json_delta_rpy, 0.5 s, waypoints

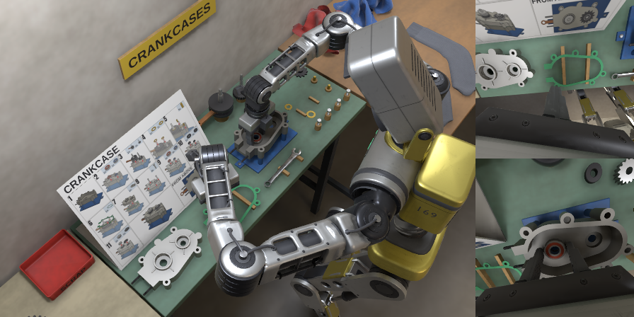R 444 -35 72, 0 0 -100, -19 -98 0, 45. L 408 246 132, -1 0 -100, -49 -87 0, 0. Base. Camera 40 769 1282, 28 -48 -83, -87 -50 0

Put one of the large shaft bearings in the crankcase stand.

{"right": {"position": {"x": 0.0, "y": -0.1, "z": 9.3}, "rotation": {"roll": 0.0, "pitch": -0.1, "yaw": 0.0}}, "left": {"position": {"x": -0.1, "y": 0.0, "z": 0.1}}, "base": {"forward": -0.2, "left": 0.0, "turn_left": 0.0}}
